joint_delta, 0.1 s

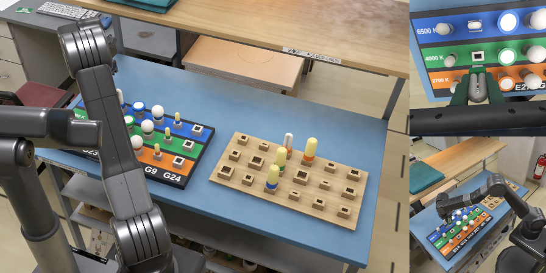R joints -45 50 57 0 74 45, 551 399 1050, 0 0 -100, -1 -100 0, 25. Torso joints 527. Base. Camera -411 -335 1997, 66 25 -71, 36 -93 1

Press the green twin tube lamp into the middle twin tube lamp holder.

R501500500500500499475 B500500500
